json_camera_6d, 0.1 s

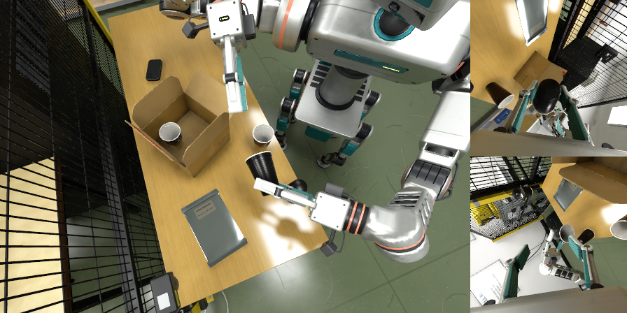R 8 -108 461, 13 97 21, 15 -22 96, 94. L 78 70 531, -83 -27 49, -48 -11 -87, 52. Camera 721, -3 -38 -92
{"right": {"position": [0.008, -0.108, 0.461], "rotation": [-0.980, 0.096, 0.172, 0.147, -0.225, 0.963], "gripper": 0.094}, "left": {"position": [0.078, 0.070, 0.531], "rotation": [-0.288, 0.957, 0.034, -0.482, -0.114, -0.869], "gripper": 0.052}}

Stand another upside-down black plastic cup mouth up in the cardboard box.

{"right": {"position": [0.003, -0.077, 0.492], "rotation": [-0.958, 0.089, 0.274, 0.240, -0.280, 0.929], "gripper": 0.094}, "left": {"position": [0.066, 0.060, 0.531], "rotation": [-0.154, 0.968, 0.197, -0.500, 0.095, -0.861], "gripper": 0.052}}
